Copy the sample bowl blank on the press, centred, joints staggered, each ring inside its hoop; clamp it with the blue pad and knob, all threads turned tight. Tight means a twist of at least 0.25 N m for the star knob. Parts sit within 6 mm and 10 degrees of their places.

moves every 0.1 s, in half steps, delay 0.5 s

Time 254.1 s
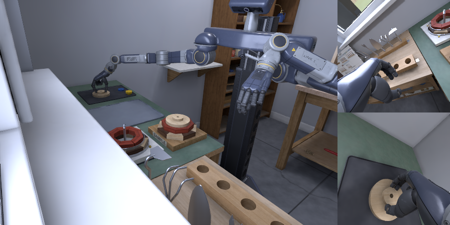C526 R393627596500600501400500491044t515516625i524575626m507576625r490540566l478539560e497570599 L572577422500600500567500574030t515476624i524431625m507430625r490460566l478461559e657553410

Rr500500497l500500498
Rr500500497l500500498
Rt505541485i497478495m499479493l500500498
R502494500t504539486i497479495m499480493r500501497l500501498
R504476499t504538487i497480495l500501498
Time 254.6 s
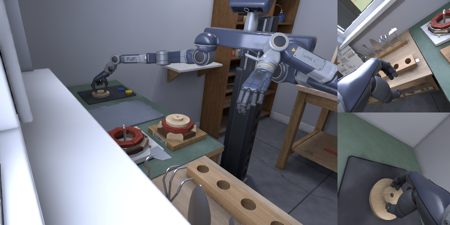C526 R393627596500600500400500491041t515520624i524576625m506576625r490540562l479540556e497570599 L572577422500600500567500574030t515476624i524431625m507430625r490460566l478461559e657553410

R505456491t504537487m499481494
R518450460t504536488i497481495r499501499l500501499e515474522
R533458426m500482494l500501499e522470530
R544468410r500502499e522472528
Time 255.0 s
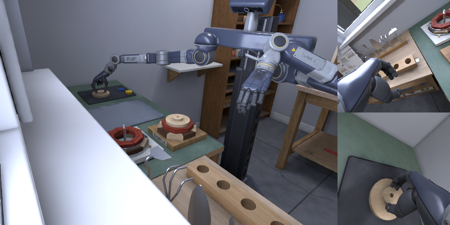C526 R394627596500600501400500491041t515519624i525575625m506576625r490540559l479540553e497570599 L572577422500600500567500574030t515476624i524431625m507430625r490460566l478461559e657553410

R545474404e514478516
R543478401e505478507
R543478401e498478500
R545478402e493474495
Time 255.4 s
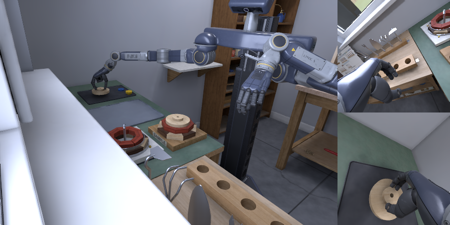C526 R396619590500600501400500491041t515519624i524575625m506575625r490541557l478541552e500565604 L571577422500600500567500574030t515476624i524431625m507430625r490460566l478461559e657553410

R545476402
R545476402
R543476401e474480474
R543478401e474478472
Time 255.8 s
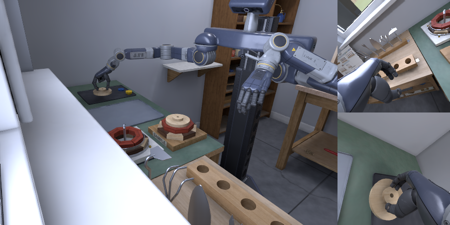C526 R405614569499600501400499491041t515519624i524575625m506576625r490543556l478542551e502560606 L572577422500600500567500574030t515476624i524431625m507430625r490460566l478461559e657553410

R543478401e469478463
R545478402e466480456
R545476402e465480452
R543476401e462484444
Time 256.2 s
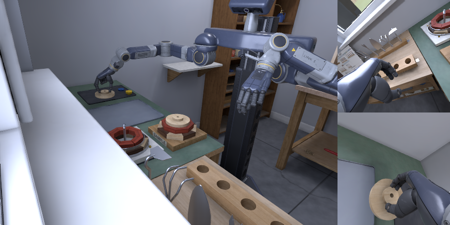C526 R415610547499600501400499491041t515519624i524575625m506576625r490543556l478542551e499555603 L572577422500600500567500574030t515476624i524431625m507430625r490460566l478461559e657553410

R543478403e463484438
R545480404e465484434
R545478402e467484426
R543476401e469488423
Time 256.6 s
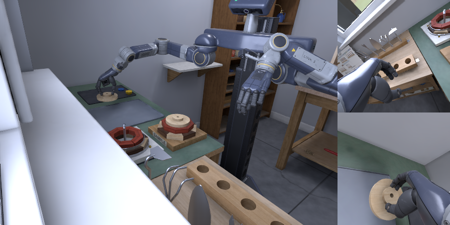C526 R424605526499600501400500491041t515519624i524575625m506576625r490543556l478542551e492550594 L571577422500600500567500574030t515476624i524431625m507430625r490460566l478461559e656553410

R543478403e474488419
R543478403e479488414
R543478403e483490409
R545478402498498500500e489490409
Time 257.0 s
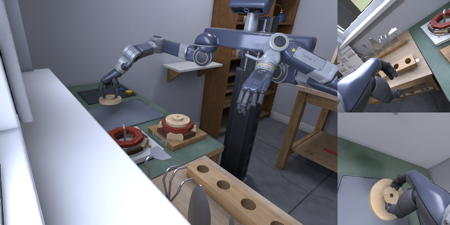C526 R433601504500600501400500491041t515519624i524575625m506576625r490543556l478542551e484546580 L572577422500600500567500574030t515476624i524431625m507430625r490460566l478461559e657553410

R545478402e496488406
R543478403e502490403
R543478403e509494398
R543478405t505536488r499501500e517494401
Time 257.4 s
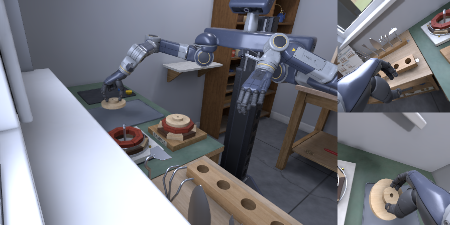C526 R442597483500600501400500491041t515519624i524575625m506576625r490543556l478542551e480544561 L572577422500600500567500574030t515476624i524431625m507430625r490460566l478461559e657553410

R542480407e523498400
R539488417e525504411
R532500432e525506427
R518520462e515514456
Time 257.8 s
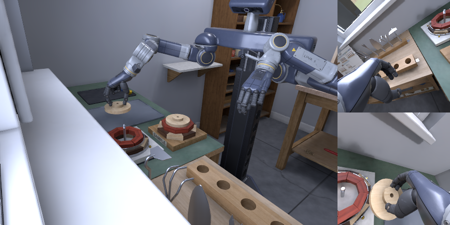C526 R452592461500600500401500490041t515519624i524575625m506576625r490543556l478542551e480542540 L572577422500600500567500574030t515476624i524431625m507430625r490460566l478461559e657553410

R506532487e505516482
R500524500
hold
hold
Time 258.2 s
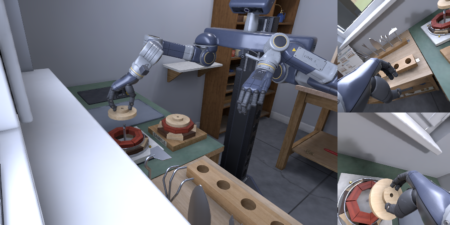C526 R461589441500600500401500490041t516519624i524575625m506575625r490543556l478542551e485542522 L572577422500600500567500574030t515476624i524431625m507430625r490460566l478461559e657553410

R501498504
hold
hold
R499500504
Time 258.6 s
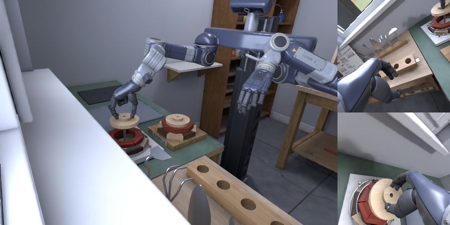C526 R462595437500600500401500490041t516519624i524575625m506575625r490543556l478542551e486544520 L572577422500600500567500574030t515476624i524431625m507430625r490460566l478461559e657553410

R497502506
R497504508
R497506508
R499508506
R499510504
